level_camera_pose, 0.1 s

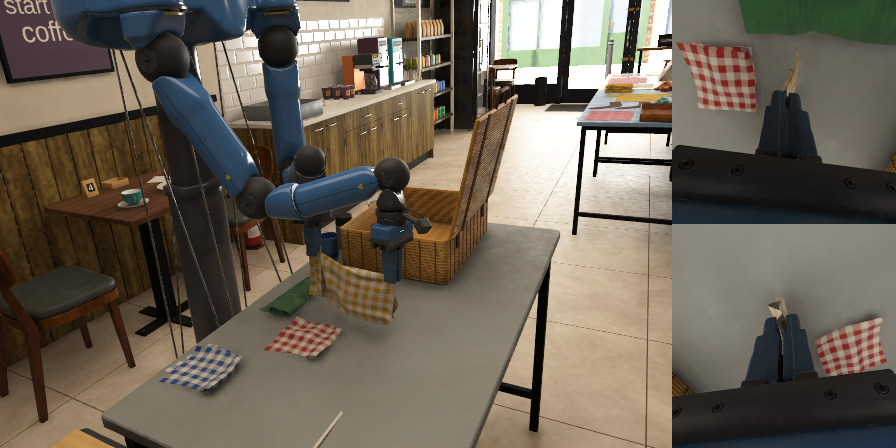R 86 503 1018, -4 100 -8, -64 -8 -77, 8. L -94 498 1178, -4 98 -18, 62 17 77, 2. Base. Camera 1451, -3 34 94, 100 7 0
R522626505496600492436492423008 L477625544496598482562517577002 B500500500

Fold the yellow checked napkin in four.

R520627502495599487435487425005 L476625544485595472561531573003
